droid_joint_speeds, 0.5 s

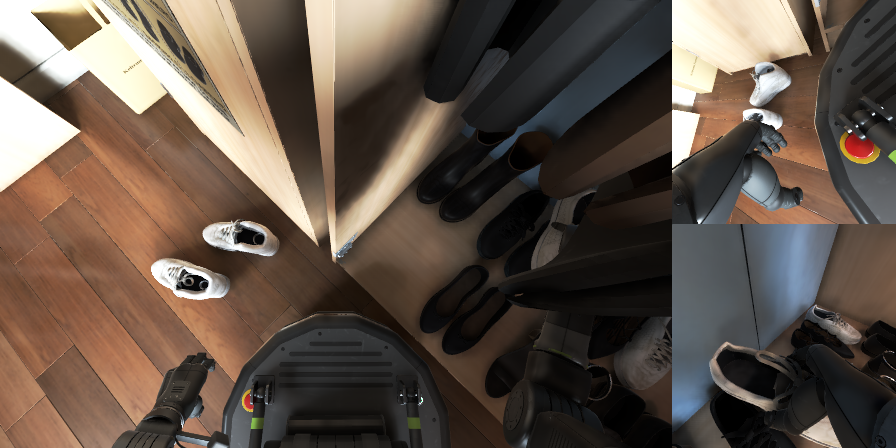R joints 23 13 27 88 -20 -64 110, 451 -565 186, 48 -12 -87, -44 -89 -12, 68, tips 16 9 125, 21 91 126, 4 92 125, -13 93 122, -28 98 106. L joints -40 12 4 122 -1 -34 8, 112 287 170, -33 12 -94, -94 1 33, 63, tips 15 -8 124, 21 -86 125, 4 -86 125, -13 -86 122, -27 -88 110. Torso joints 7. Base. Head 0 46. Camera 312 -1 870, 23 0 -97, 0 -100 0

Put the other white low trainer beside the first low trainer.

[0.17, -0.01, 0.05, -0.19, -0.12, -0.01, 0.17, 0.45, 0.000, 0.000, 0.000, 0.000, 0.000, 0.000, 0.000, 0.000, 0.000, 0.000, 0.000, 0.000, 0.000, 0.000, 0.000, 0.00, 0.00, 0.00, 0.00, 0.00, 0.00, 0.00, 0.34, 0.000, 0.000, 0.000, 0.000, 0.000, 0.000, 0.000, 0.000, 0.000, 0.000, 0.000, 0.000, 0.000, 0.000, 0.000, 0.000, 0.000, 0.000, 0.000, 0.00, 0.00]
